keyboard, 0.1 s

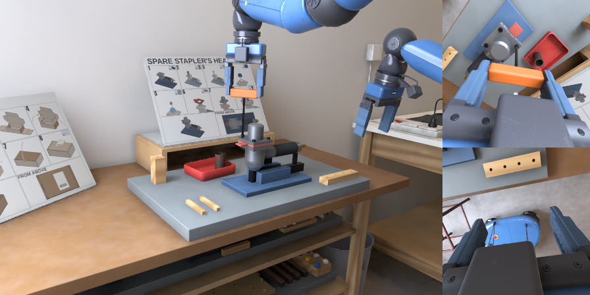R 407 216 1000, -11 98 17, 84 0 55, 94. L 64 126 1020, 0 100 1, -94 -1 35, 75. Base. Camera 419, 1 27 96, 100 -2 0

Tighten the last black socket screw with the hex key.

L> r2 e2 x9
